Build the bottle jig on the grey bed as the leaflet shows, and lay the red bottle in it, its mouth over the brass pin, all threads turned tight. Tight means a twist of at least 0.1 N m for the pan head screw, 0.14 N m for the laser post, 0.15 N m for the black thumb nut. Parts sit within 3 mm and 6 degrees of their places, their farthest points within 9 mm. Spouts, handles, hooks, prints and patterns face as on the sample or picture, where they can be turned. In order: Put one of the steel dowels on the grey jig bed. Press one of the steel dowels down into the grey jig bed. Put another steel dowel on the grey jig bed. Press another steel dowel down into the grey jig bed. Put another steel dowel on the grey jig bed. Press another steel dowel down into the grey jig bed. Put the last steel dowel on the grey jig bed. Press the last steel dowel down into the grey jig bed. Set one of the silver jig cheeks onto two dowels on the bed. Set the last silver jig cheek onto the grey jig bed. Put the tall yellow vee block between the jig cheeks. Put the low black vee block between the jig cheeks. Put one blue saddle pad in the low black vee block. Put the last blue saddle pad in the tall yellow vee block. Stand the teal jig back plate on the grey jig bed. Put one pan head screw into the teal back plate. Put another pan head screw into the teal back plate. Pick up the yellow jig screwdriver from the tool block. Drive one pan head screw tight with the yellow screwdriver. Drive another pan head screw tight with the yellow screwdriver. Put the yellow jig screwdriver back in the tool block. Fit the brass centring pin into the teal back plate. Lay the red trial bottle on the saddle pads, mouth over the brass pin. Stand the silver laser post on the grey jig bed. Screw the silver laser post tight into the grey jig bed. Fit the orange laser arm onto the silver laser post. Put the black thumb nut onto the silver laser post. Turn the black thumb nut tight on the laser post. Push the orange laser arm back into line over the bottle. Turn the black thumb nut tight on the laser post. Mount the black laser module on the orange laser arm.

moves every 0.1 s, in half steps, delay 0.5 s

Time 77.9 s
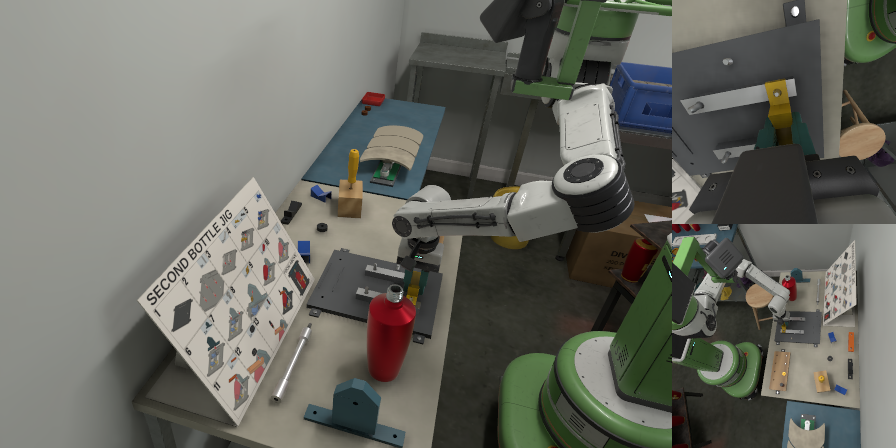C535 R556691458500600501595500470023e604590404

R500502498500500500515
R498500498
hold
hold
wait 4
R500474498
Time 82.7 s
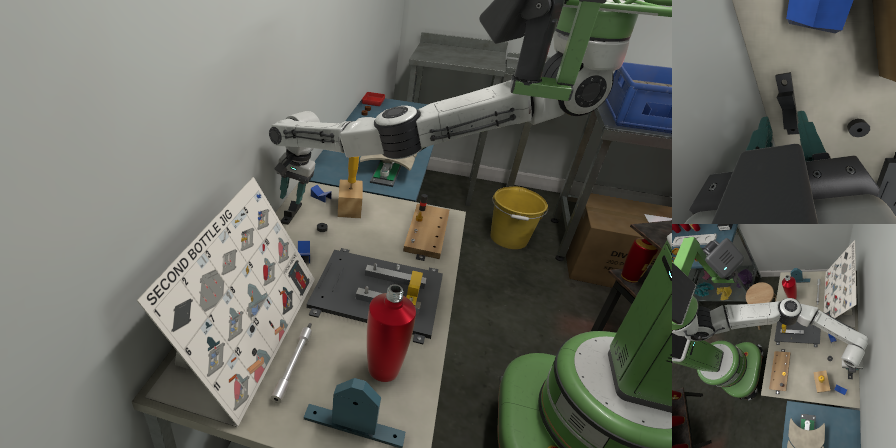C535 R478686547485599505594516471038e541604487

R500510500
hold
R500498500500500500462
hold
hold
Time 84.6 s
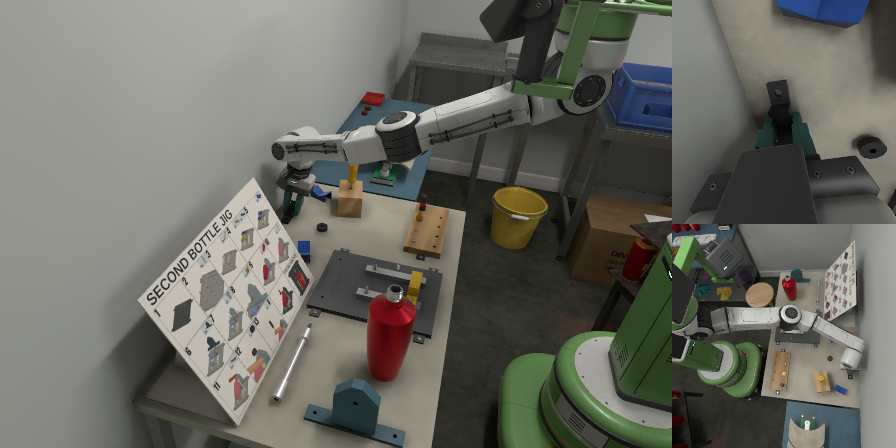C535 R478696547485599504594516470025e542609491

R562472406e537480393
R562476406498500498500e545480397
R564482404498500496500e551480401
R563488402
R565496402
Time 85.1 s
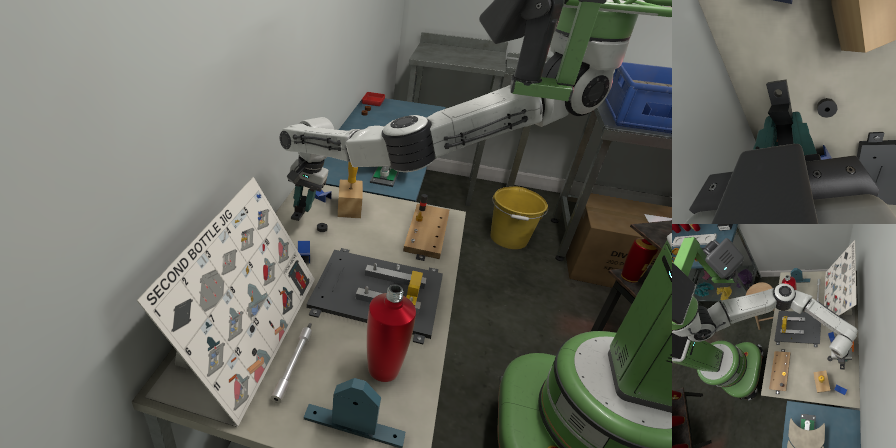C535 R488684531485599504594516470025e544601466

R562500404
R562500404498500498500
R562498404e576482426
R564500404500500496500e580476430
R562500404e586480436
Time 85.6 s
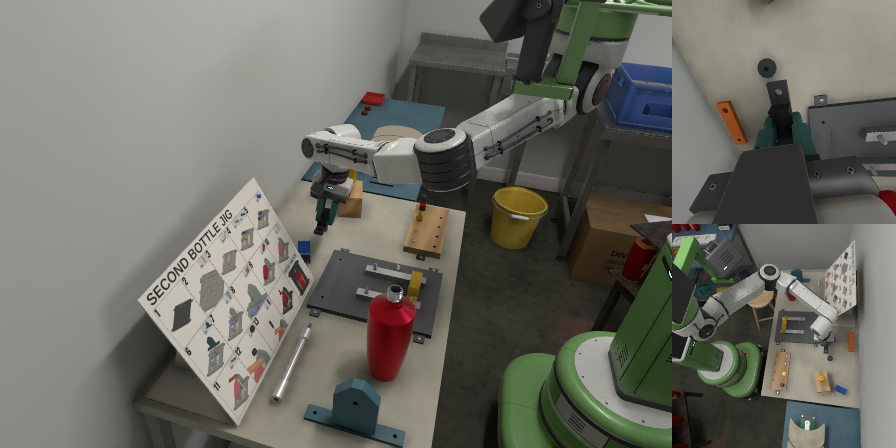C535 R504678506487599504594514470025e556596439

R558502409
R544516433498500498500
R527528459
R512528482
R504518494
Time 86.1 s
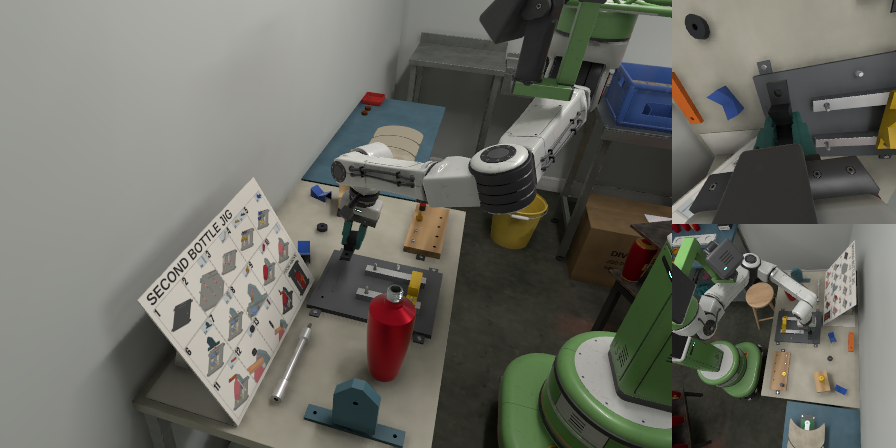C535 R521678481488599503595513470025e576593418

R500510500
hold
hold
R500500500
hold
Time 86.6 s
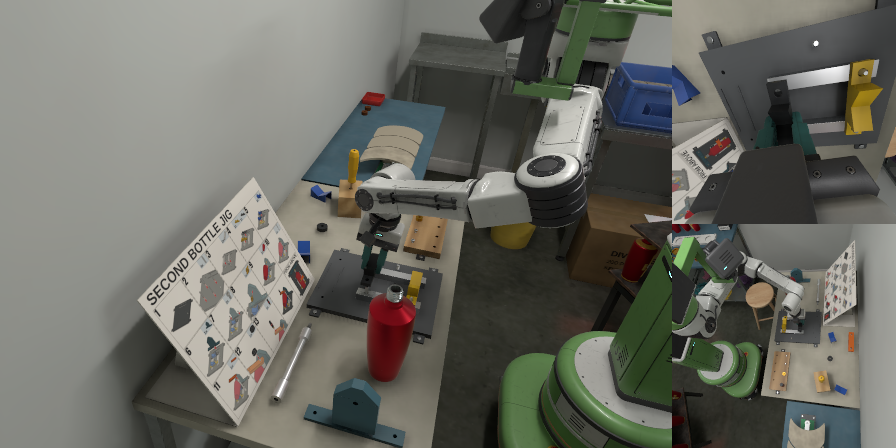C535 R531683466489599503595511470025e591593409

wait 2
R500502502
R502508502
R502516502
R500520500
R500522500
R500526498
R500528500
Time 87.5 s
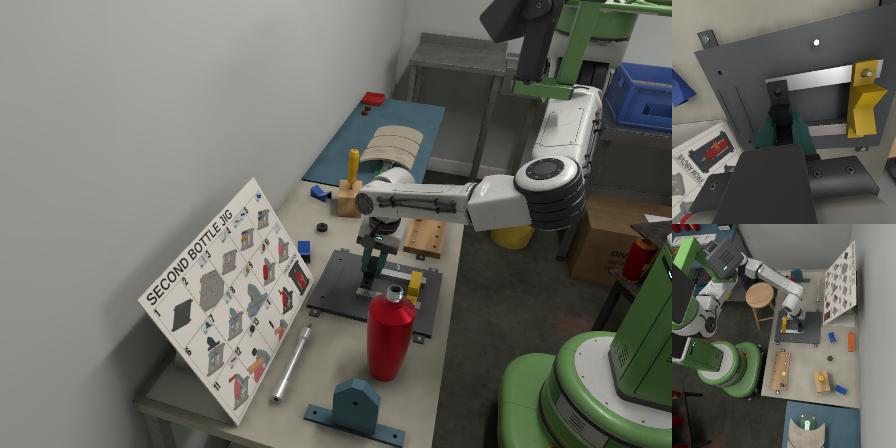C535 R531684466489599502595511470025e590594410

R500526500
R500524500
hold
hold
R500512498
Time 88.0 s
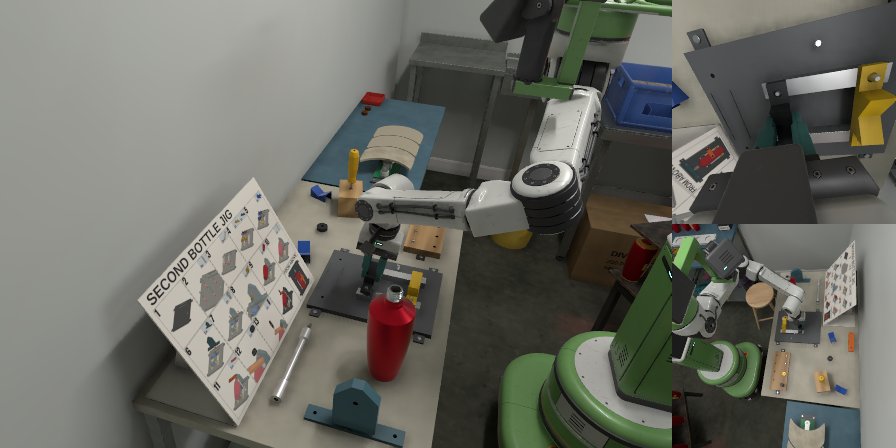C535 R531689466489599502595511470023e590597411

R498504498500500502515
R498502498
hold
hold
R500498500
hold
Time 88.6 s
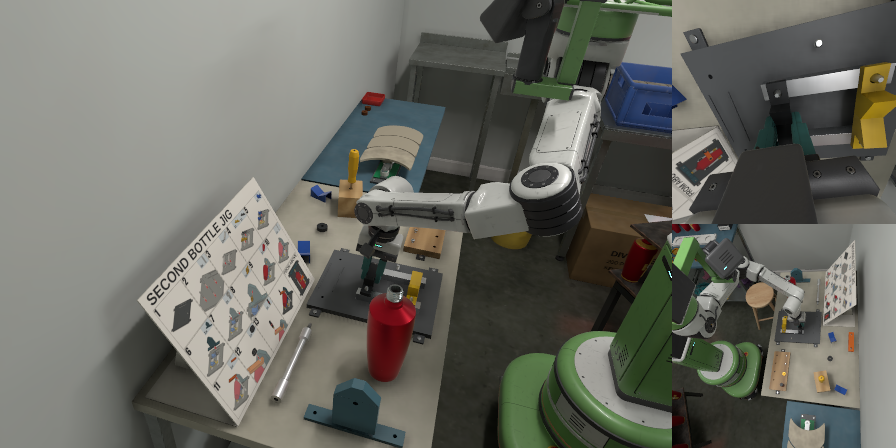C535 R531690466490599502595511470023e590598411

R502498504
R509494524498500494500
R515490544498500488500
R517486554496500486500e451494525
R519488550496500486500e451494527
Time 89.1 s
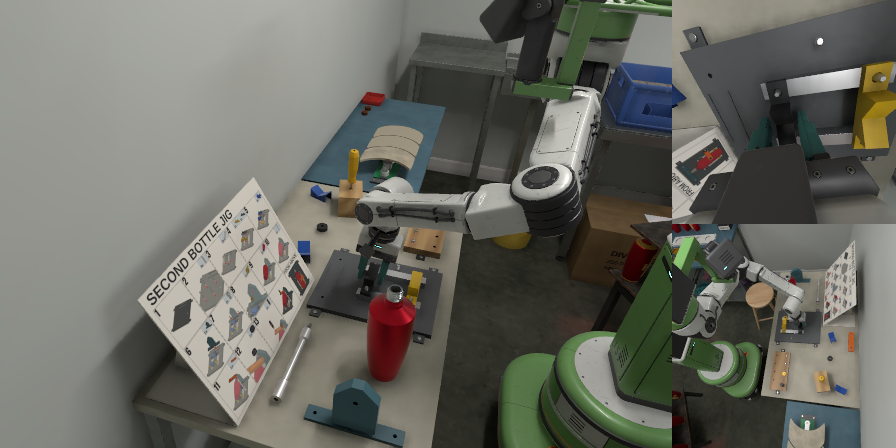C535 R531690466489599502595511470038e590598411

R511492532
R504498512500500496500
R502498500
R500500500500500500475
hold
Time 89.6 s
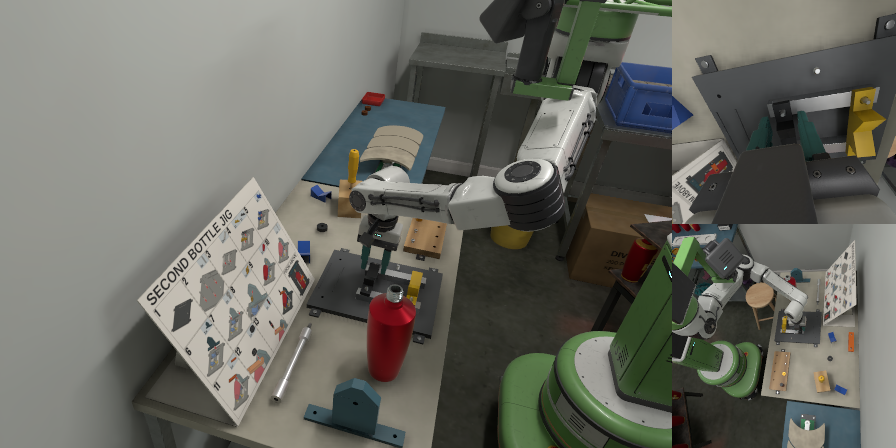C535 R534688475497600500595503470038e584597414

R500500500
hold
hold
hold
hold
R500510500
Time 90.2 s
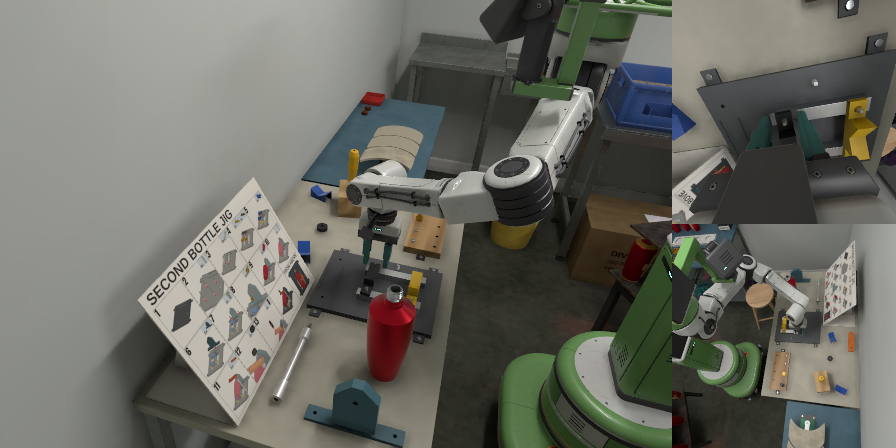C535 R535687477500600500595500470038e581597416

R500520500
R502522500
R502520500
R502528500
R502534500
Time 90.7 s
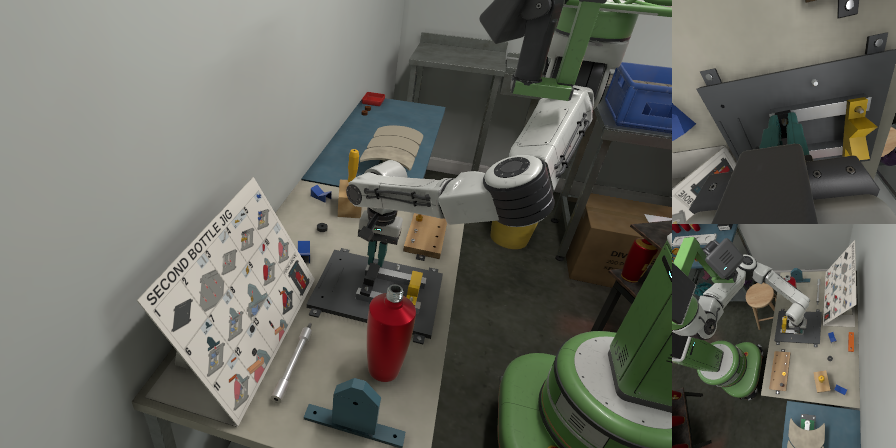C535 R535687477499600500595500470013e581597416

hold
hold
R502524500
R502514500
R502506500
R500498500502500500525
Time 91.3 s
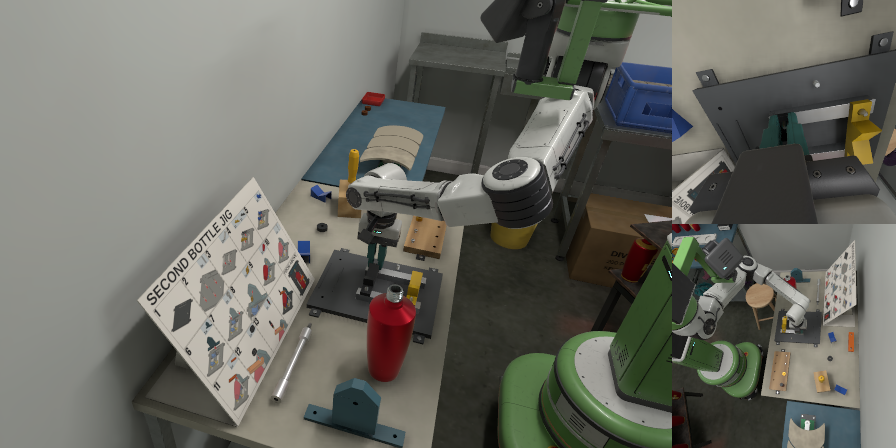C535 R535689477500600499595500470013e580598417

R500496500
R500496500500500500500
hold
hold
hold
R500498496
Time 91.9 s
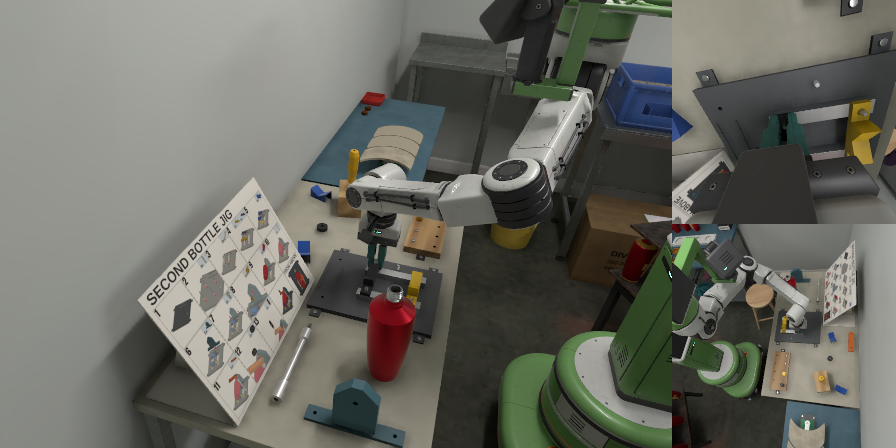C535 R535689477500600500595500470013e581599416

R493498478
R487496458
R483496446
R481496442
R479496441e520486485
